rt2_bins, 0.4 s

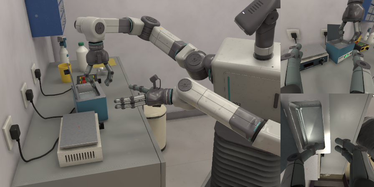R 420 -585 160, 0 1 -100, -80 60 0, 40, tips 0 -29 146, 12 28 146, -12 28 147. L 478 -405 168, 28 -96 -7, -96 -28 0, 126, tips 0 75 146, 12 -74 147, -12 -74 147. Camera 1208 161 609, -75 -51 -43, -55 83 -4

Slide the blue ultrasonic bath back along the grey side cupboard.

0 128 128 104 129 129 128 175 128 128 128 128 128 128 128 128 128 128 128 128 128 128 128 0 128 128 128 128 128 128 128 128 128
